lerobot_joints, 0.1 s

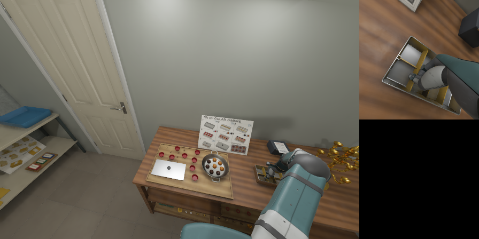R joints 36 68 70 36 -21, 540 -341 32, -50 9 -86, 83 -24 -51, 0, tips 36 52 118, 22 48 122, 6 40 64. Torso joints 747. Base. Camera 24 191 890, 76 16 -63, 21 -98 0
{"j1.pos": 35.6, "j2.pos": 67.7, "j3.pos": 69.5, "j4.pos": 35.8, "j5.pos": -21.0, "grip.pos": 0, "thumb_x.pos": 35.8, "thumb_y.pos": 51.5, "thumb_z.pos": 118.4, "index_x.pos": 21.6, "index_y.pos": 47.8, "index_z.pos": 121.7, "middle_x.pos": 5.8, "middle_y.pos": 40.1, "middle_z.pos": 63.8, "t1.pos": 746.7, "forward.pos": 0.0, "left.pos": 0.0, "turn_left.pos": 0.0}

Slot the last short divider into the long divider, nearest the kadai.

{"j1.pos": 35.6, "j2.pos": 68.9, "j3.pos": 68.5, "j4.pos": 35.6, "j5.pos": -21.1, "grip.pos": 0, "thumb_x.pos": 29.3, "thumb_y.pos": 57.8, "thumb_z.pos": 116.3, "index_x.pos": 21.1, "index_y.pos": 43.4, "index_z.pos": 119.7, "middle_x.pos": 5.5, "middle_y.pos": 40.7, "middle_z.pos": 64.4, "t1.pos": 746.7, "forward.pos": 0.0, "left.pos": 0.0, "turn_left.pos": 0.0}
